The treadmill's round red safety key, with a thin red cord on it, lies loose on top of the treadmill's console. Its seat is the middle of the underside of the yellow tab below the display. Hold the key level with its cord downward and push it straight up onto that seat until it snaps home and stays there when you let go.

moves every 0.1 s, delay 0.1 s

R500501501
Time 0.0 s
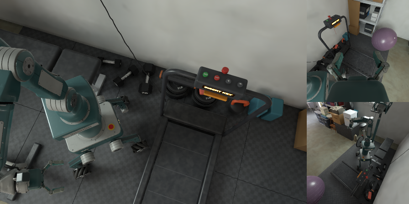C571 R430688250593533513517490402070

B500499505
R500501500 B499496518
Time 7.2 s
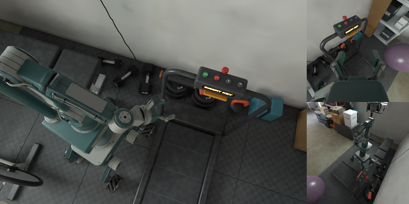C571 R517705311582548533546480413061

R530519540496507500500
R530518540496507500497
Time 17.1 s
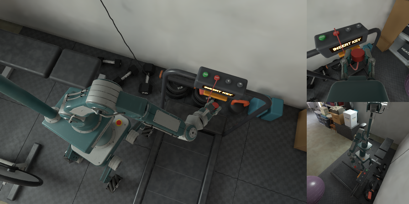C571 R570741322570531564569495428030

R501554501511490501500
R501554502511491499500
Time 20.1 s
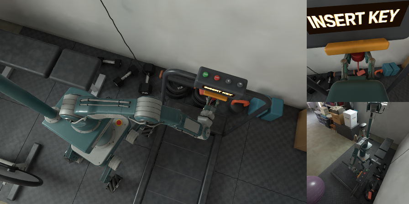C571 R580775345541501591591500459030

hold
hold
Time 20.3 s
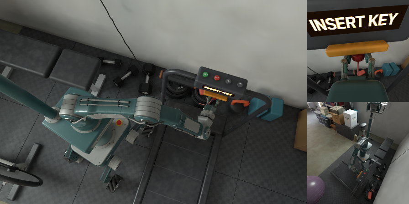C571 R580774345541501591591500459030

hold
hold
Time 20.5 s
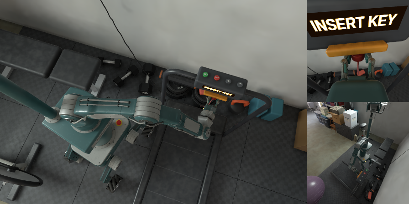C571 R580774345541501591591500459030

hold
hold
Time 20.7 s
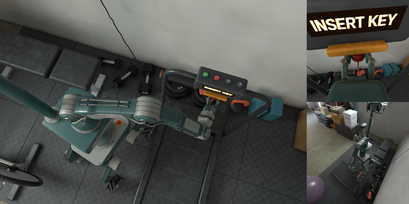C571 R580774345541501591591500459030

hold
hold
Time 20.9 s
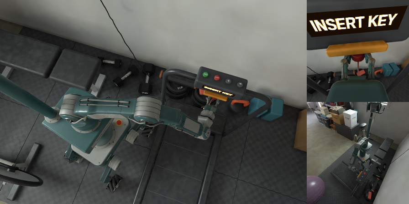C571 R580774345541501591591500459030

hold
hold
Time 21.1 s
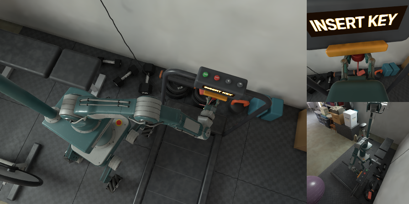C571 R580774345541501591591500459030

hold
hold
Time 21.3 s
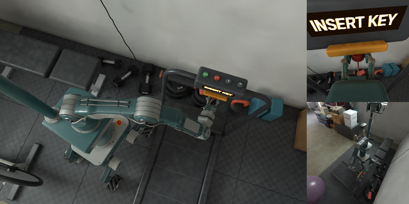C571 R580774345541501591591500459030

R499499501
R500499501
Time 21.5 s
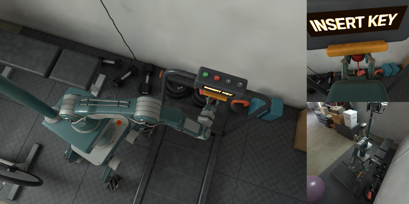C571 R580774345541501591591500459030

hold
R499500500
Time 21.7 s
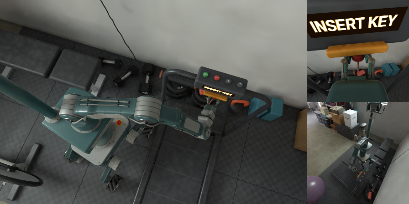C571 R580773345541501591591500459030

hold
hold
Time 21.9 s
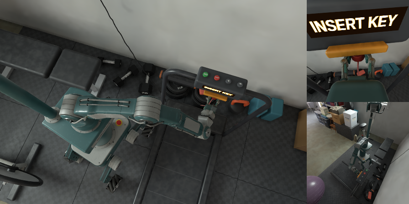C571 R580773345541501591591500459030

hold
hold
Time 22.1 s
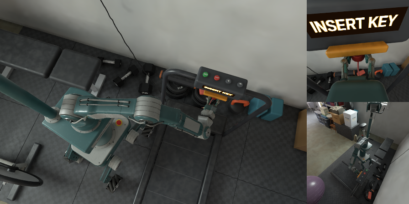C571 R580773345541501591591500459030

hold
hold
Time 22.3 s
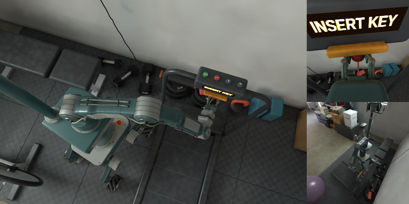C571 R580773345541501591591500459030

hold
hold
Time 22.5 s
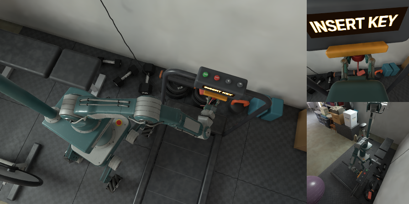C571 R580773345541501591591500459030

hold
hold
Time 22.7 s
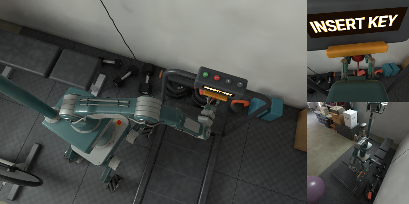C571 R580773345541501591591500459030

hold
hold
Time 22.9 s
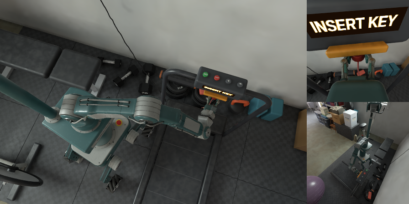C571 R580773345541501591591500459030

hold
hold
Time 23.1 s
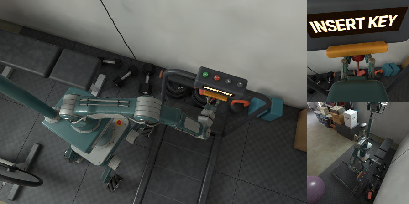C571 R580773345541501591591500459030

hold
R499501500
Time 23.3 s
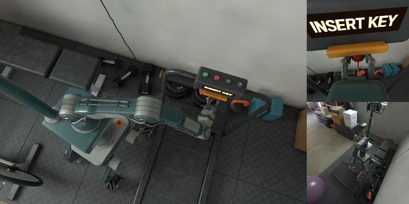C571 R580773345541501591591500459030

R499502500
R499502500
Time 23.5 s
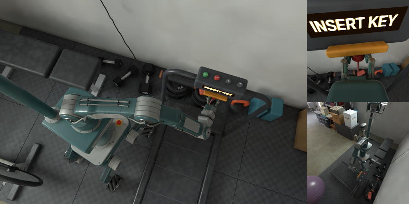C571 R580774345541501591591500459030

hold
hold
